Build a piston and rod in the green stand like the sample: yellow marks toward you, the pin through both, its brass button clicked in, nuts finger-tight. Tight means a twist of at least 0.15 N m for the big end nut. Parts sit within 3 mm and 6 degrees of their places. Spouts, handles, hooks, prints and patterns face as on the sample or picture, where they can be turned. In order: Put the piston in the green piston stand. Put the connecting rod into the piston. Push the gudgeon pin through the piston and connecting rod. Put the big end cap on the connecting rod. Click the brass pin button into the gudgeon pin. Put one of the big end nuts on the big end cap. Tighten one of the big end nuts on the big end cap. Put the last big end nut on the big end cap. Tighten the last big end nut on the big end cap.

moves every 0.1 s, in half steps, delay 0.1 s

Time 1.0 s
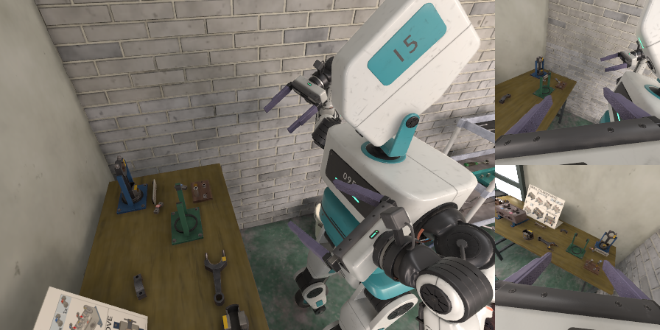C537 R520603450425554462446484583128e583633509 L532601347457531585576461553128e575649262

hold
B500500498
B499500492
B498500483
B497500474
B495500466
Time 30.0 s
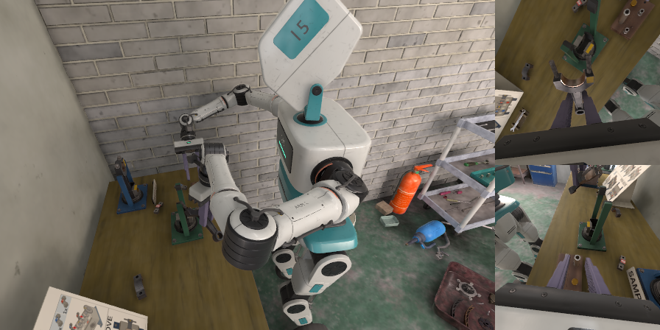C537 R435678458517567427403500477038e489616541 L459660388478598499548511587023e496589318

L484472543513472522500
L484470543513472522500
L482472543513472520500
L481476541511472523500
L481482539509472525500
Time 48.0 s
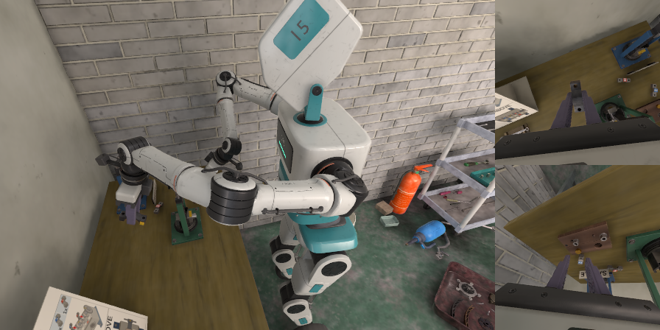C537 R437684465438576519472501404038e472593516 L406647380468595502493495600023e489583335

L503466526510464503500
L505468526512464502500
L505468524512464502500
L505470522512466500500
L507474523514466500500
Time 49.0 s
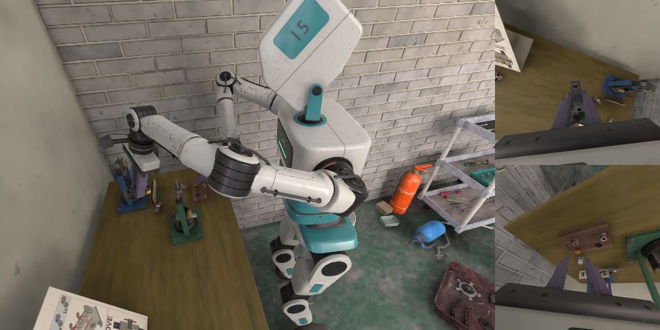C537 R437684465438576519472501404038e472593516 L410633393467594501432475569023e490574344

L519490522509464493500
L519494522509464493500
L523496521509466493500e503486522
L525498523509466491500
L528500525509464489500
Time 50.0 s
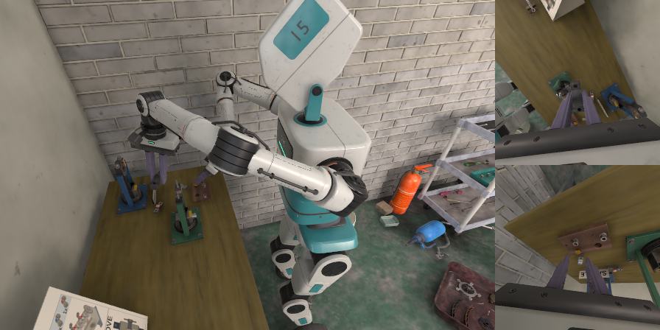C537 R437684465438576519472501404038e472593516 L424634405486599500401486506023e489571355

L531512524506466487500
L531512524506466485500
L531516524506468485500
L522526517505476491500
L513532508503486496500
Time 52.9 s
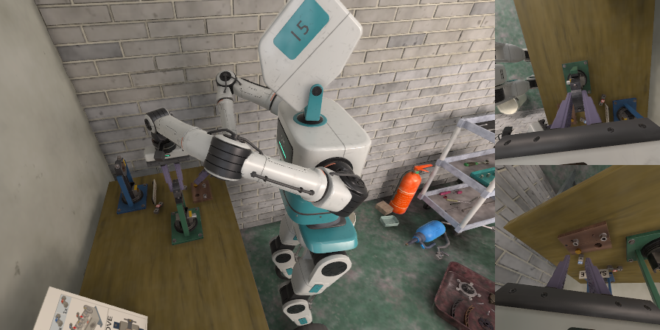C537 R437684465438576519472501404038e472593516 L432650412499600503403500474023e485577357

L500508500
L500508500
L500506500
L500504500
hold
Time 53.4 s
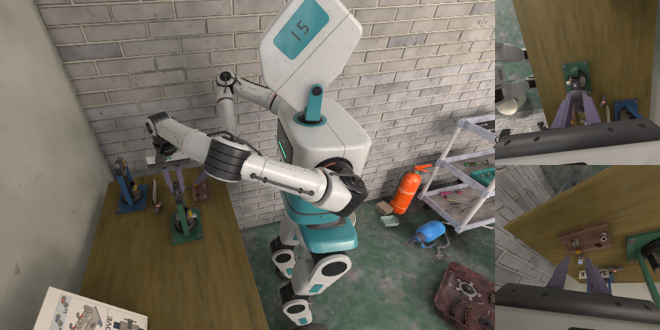C537 R437684465438576519472501404038e472593516 L432652412499600503403500474023e485578357

hold
R494508503 L500502500500500500513
R488516504498500500500
R481526507
R475532507e497530508
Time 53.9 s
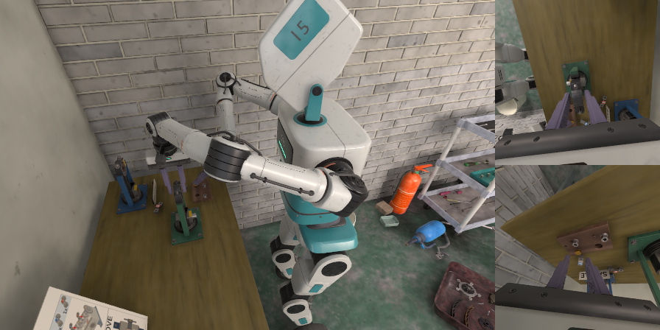C537 R435687466438576518472500404038e472595517 L432653412499600503403500474036e485578357

R476530505e497534510
R482522504e499526508
R488512504e501516508
R494506501
hold
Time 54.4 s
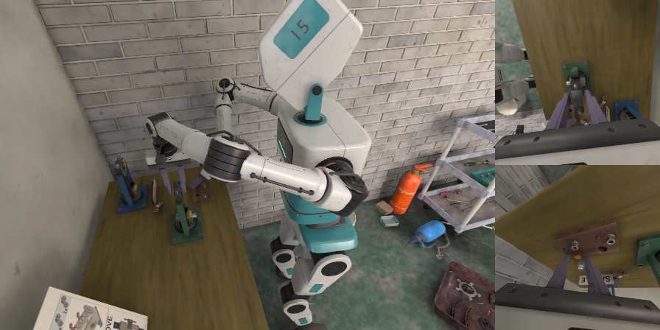C537 R431692467438576518472500404038e472601518 L432653412499600503403500474036e485578357

hold
R500500500500500500462
hold
hold
hold
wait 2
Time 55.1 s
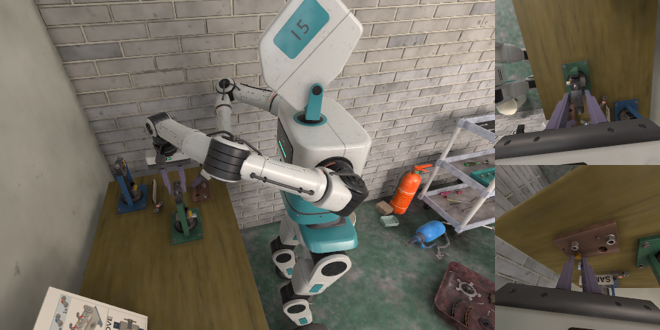C537 R431693467438576518472500404017e472601518 L432653412499600503403500474036e485578357

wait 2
L500486500
L500470500
L502450500500502500500
L504438499498506500509
L505446495497518504500
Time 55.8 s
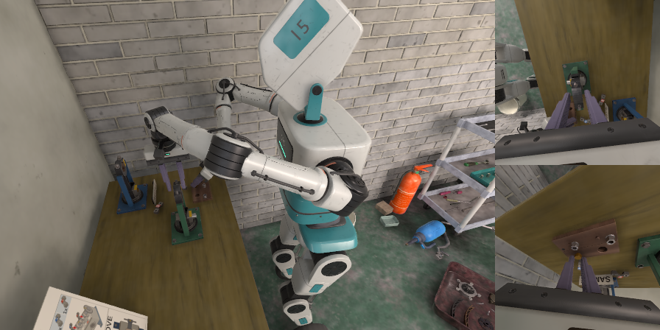C537 R431693467438576518472500404017e472601518 L432645412499600503403500475036e487574358

L511462492495530507500
L513474490495534509500
R500498500 L513480490495534509500
R500486500 L513482490493536509500
R500472500 L513482490493536509500
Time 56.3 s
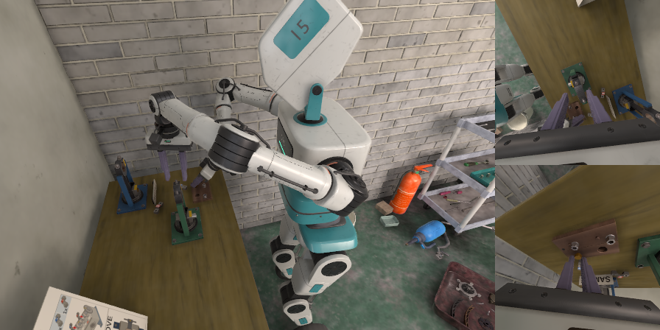C537 R431692467438576518472500404017e472600519 L435635410492600499400492504045e490569353

R505454495496508497500 L513480490493534509500
R509440489491516495500 L513480490495534507500
R511448480489524491500 L511482490495536507500
R515466474486528488500 L511484490495536509500
R516476472484530488500 L511486492495534509500
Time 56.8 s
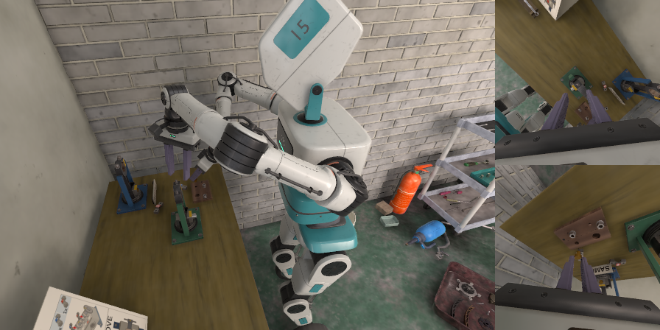C537 R433680464445581520459495409017e473594518 L439630407483599498409485538045e494565347

R518478471484532488500 L511488492495534509500
R518478471482532488500 L511488490495534509500
R516476472482532488500 L509492489495534509500
R516476472484532488500 L509494489497536508500
R518478471484530488500e498486484 L509496491497536508500
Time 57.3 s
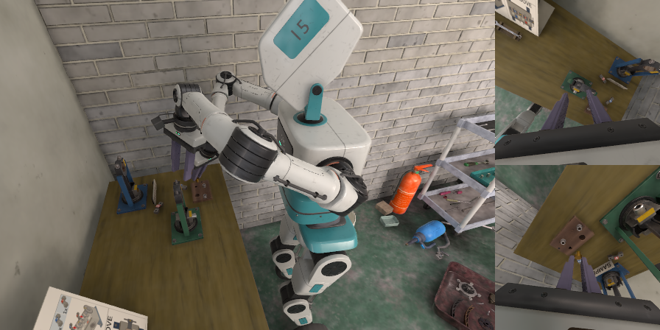C537 R438673456461590521433488427017e471592513 L442627405474597500428480566045e498564339

R518478469484530488500 L509498491497536508500e514502468
R516478470483532490500 L509500491497536508500e514504468
R516482472483534492500 L507502489499534508500e513510464
R518484471485532492500 L507506489499534508500
R518484469485532494500 L507508489499536508500
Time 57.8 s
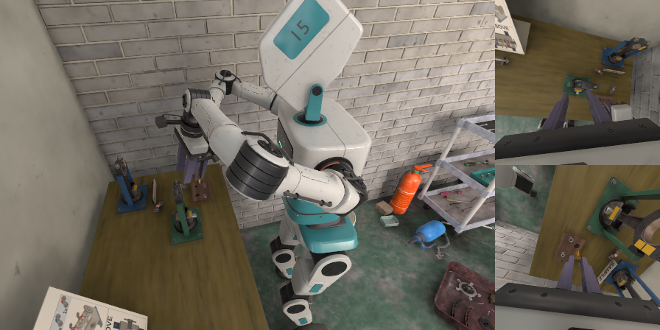C537 R443667448476596516413486453017e471590510 L444627402467594508456477587045e502567329

R516488472485534496500 L506510487499536508500
R516490472486534498500 L504512487501534508500
R516492472486534500500 L504512487501534508500
R517494474486536502500 L505514489501536508500
R519496475488536502500 L505516489501536508500
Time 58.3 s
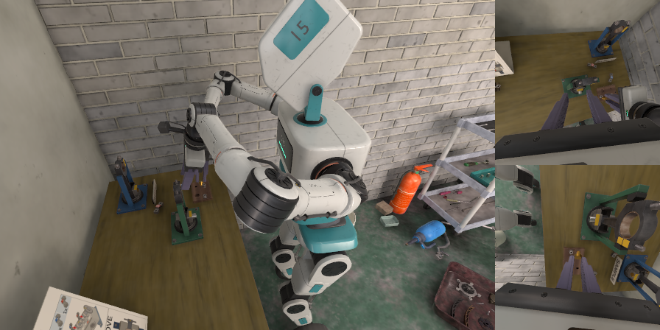C537 R447664440483598509402484486017e470590507 L445630399464591520490475596045e505574318

R517498474488534502500 L502518488501534510500
R515500474488534504500 L501518490504534512500
R515504476489536508500 L501518490504534514500
R515506478489536508500 L501518490504534514500
R513508478487534510500 L499518490506532515500
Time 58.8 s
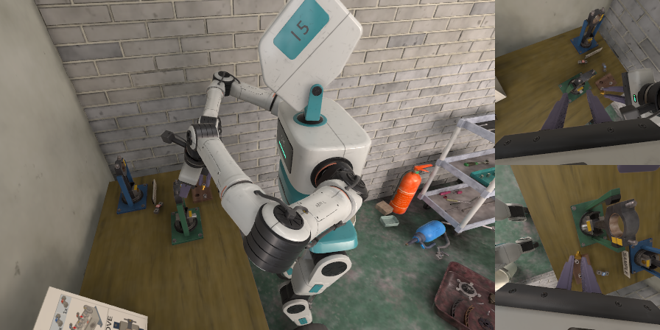C537 R452664433481598504404480522017e469590504 L446635396463586534524473593045e509584307

R511512478485532510500 L497518492506532517500
R510516481483532512500 L495518493506532517500e524534471
R510518481484530514500 L493520493508530517500
R508522481484530516500 L493520493511530519500
R506524481482528517500 L493520495511528521500
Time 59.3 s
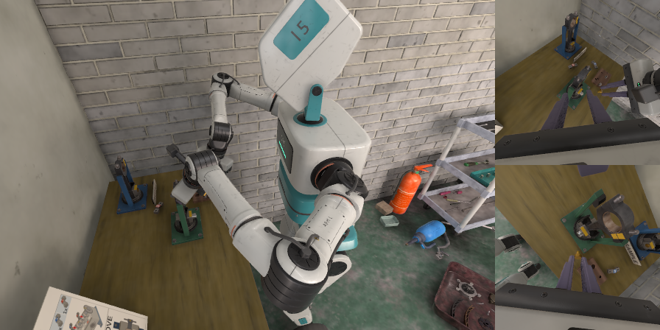C537 R455668427469595497418475552017e468591502 L445640394463577551555474579045e516595299

R506526485482526519500e494508485 L491520495511528523500
R504528487481526521500 L490518497513528522500
R500532488481526523500 L487518496515526522500
R500534488483524522500 L487520496515524522500
R500532488483524522500 L490520497515524522500
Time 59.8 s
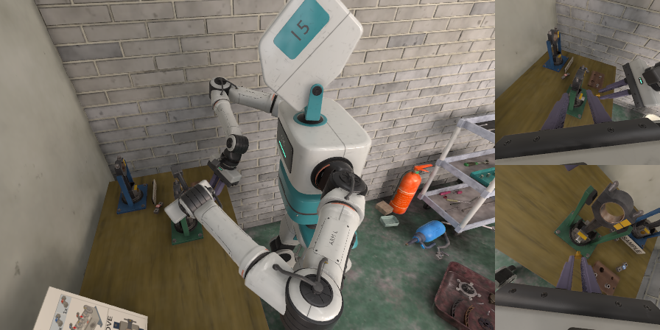C537 R456677423450586491439472574017e465597495 L442645393463562570578480559045e522607294

R501532490481524523500 L490520497515526524500
R501532490481522525500 L488520500515526524500
R501532490481522525500 L488522504513524524500
R494530489481522525500 L486526518513524522500
R486528488483522522500 L484530530513522520500
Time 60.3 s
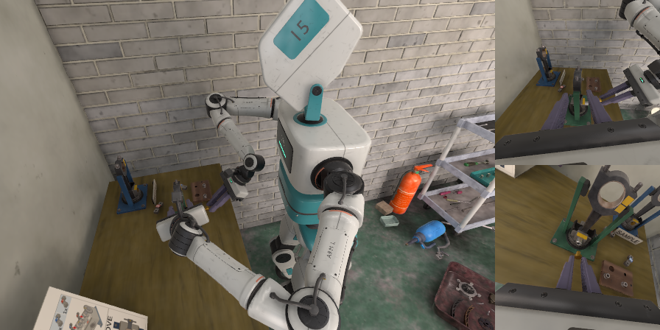C537 R456685420431571490463476590017e463611483 L439651393470544585592492537045e521621295

R476520487488516516500 L482530545510516517500
R468510488493508507500 L483528551506510511500
R477504493 L486522546503506506500
R488502498e500492500 L491516538
L495508523
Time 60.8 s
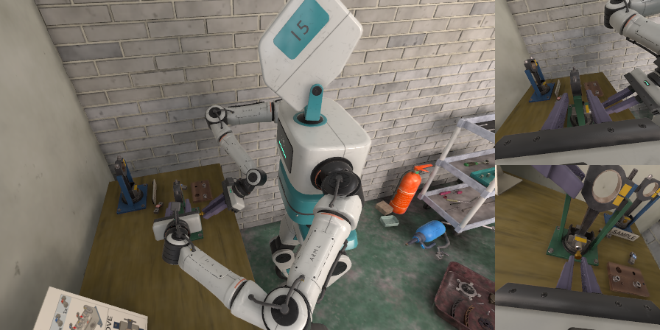C537 R450689417423564492474481595017e463615479 L434658405476535591597499525045e512630302

L497504510
hold
hold
L500500500500500500460
L500498500500500500460
L500498500500500500460
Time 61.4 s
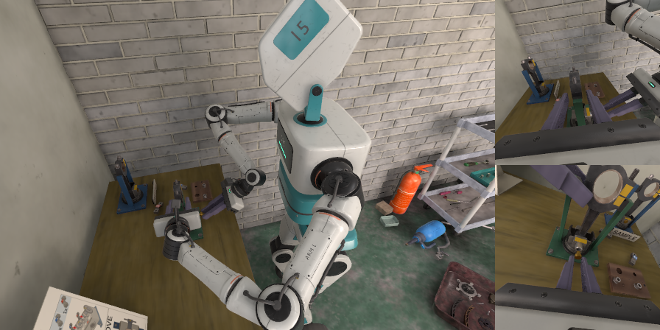C537 R450689417423564492474481595017e463615479 L434659407476535591597500526045e511630303

hold
L502500500500500500467
hold
hold
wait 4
R498500498500500502500
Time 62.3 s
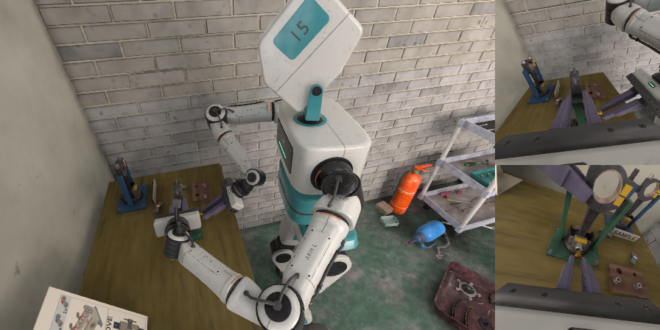C537 R450689417423564492474480595017e463615479 L434659407476535591597500526023e512630303

R494500497
R492500497
R492498497
R492498497
R490500497
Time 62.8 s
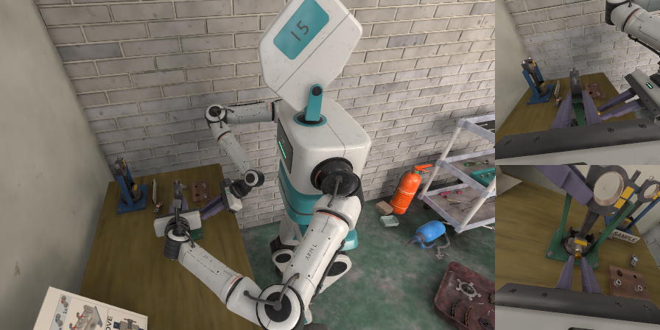C537 R447689417423563492474480595017e463614479 L434659407476535591597500526023e512630303

R490500497
R490500497
R490498497
R492498497
R492500497
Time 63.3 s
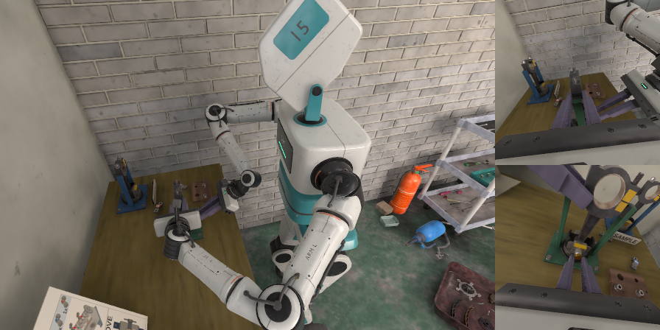C537 R445689416423563492474480595017e463614480 L434659407476535591597500526023e512630303

R490500497
R490500497
R492500497
R492500497
R490500497
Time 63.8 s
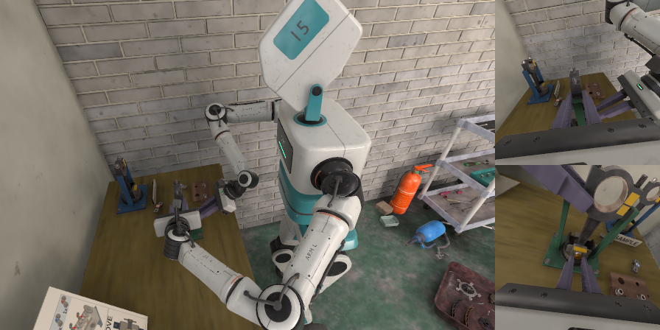C537 R442689415423563492474480595017e463613480 L434659407476535591597500526023e512630303

R492500497
R494500499
R494500499
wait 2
R496498501
R498498500500500502510
R498500500500500502508
hold
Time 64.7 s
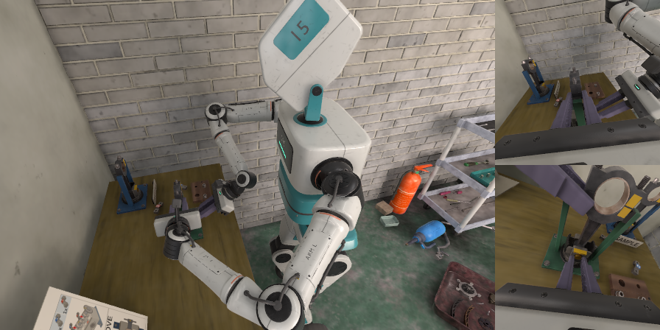C537 R441689415423563492474480595017e463613480 L434659407476535591597500526023e512630303

hold
R500500500
R506498501
R515498504
R515500504
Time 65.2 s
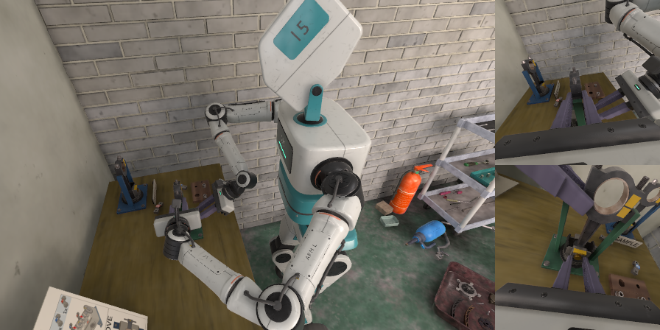C537 R442689415422563492474480595025e463614480 L434659407476535591597500526023e512630303

R510500503
hold
hold
R500500500500500500475
hold
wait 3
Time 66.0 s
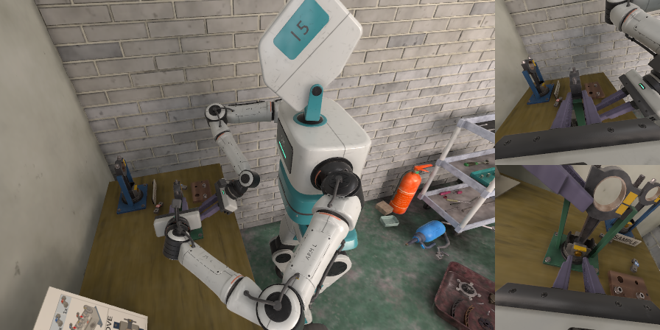C537 R444689416423563492474480595025e463614480 L434659407476535591597500526023e512630303

hold
hold
hold
hold
R496500499
R492500497
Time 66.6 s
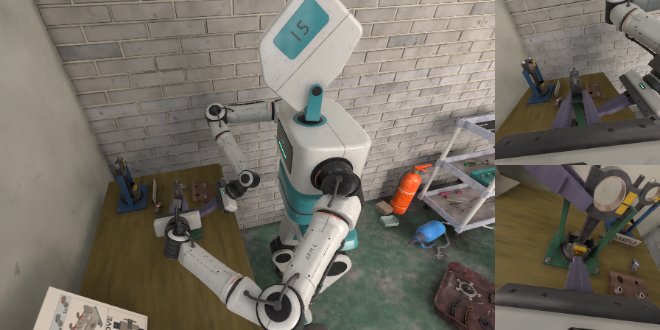C537 R443689415423563492474480595000e463614480 L434659407476535591597500526023e512630303

R490500497
R490500497
R489500495
R483498496
R481498496
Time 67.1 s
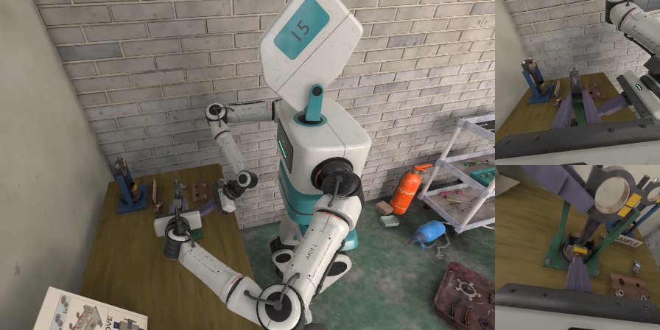C537 R442689415423564492474480594000e463614480 L434659407475535590597500526023e512630303

R479496497
Re500492498
hold
hold
R480498499
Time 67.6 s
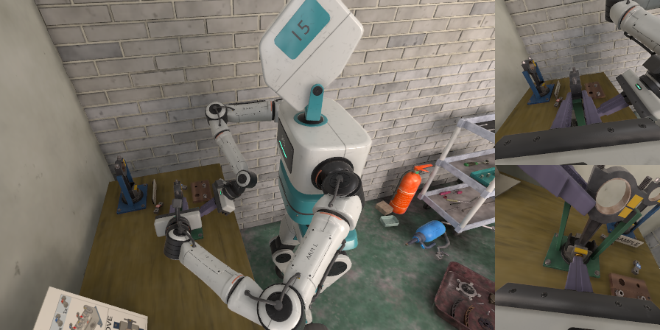C537 R442689415424564492474480594000e463613480 L434659407475535590596501526023e512630303

hold
R476498499
R471498498
R469496498
R467494496499502504500 L500502500
R465494497
hold
